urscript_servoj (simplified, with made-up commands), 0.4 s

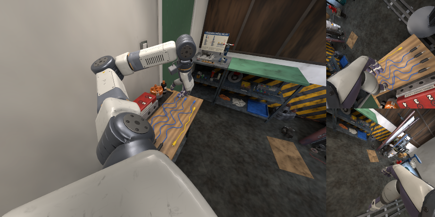R joints 77 35 -61 109 51 -98 61, 574 -116 344, 0 0 -100, 100 0 0, 96, tips 15 -12 123, 21 106 124, 4 106 125, -13 107 122, -28 104 102. L joints 54 93 -35 119 93 -99 -31, 357 472 358, -20 56 -80, -52 63 57, 36, tips 15 -21 125, 21 -72 125, 4 -72 125, -12 -72 122, -27 -75 109. Torso joints 772. Base. Head 64 43. Camera 86 74 688, 32 65 -69, 90 -44 0
right: servoj([1.3381, 0.6031, -1.0725, 1.9029, 0.8897, -1.7037, 1.0695])
right: rq_move(0)
right: set_thumb([0.015, -0.012, 0.123])
right: set_index([0.021, 0.106, 0.124])
right: set_middle([0.004, 0.106, 0.125])
right: set_ring([-0.013, 0.107, 0.122])
right: set_little([-0.028, 0.104, 0.102])
left: servoj([0.9427, 1.6289, -0.6186, 2.0788, 1.6286, -1.7289, -0.5366])
left: rq_move(160)
left: set_thumb([0.015, -0.021, 0.125])
left: set_index([0.021, -0.072, 0.125])
left: set_middle([0.004, -0.072, 0.125])
left: set_ring([-0.012, -0.072, 0.122])
left: set_little([-0.027, -0.075, 0.109])
set_torso([0.772])
set_base([0.000, 0.000, 0.0000])
set_head([1.1171, 0.7558])

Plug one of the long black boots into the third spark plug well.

right: servoj([1.3372, 0.6033, -1.0733, 1.9025, 0.8882, -1.7025, 1.0692])
left: servoj([1.2537, 1.9441, -1.0870, 2.0595, 1.9040, -1.6401, -0.8860])
left: set_little([-0.027, -0.074, 0.109])
set_torso([0.773])
set_base([0.000, 0.000, -0.0003])
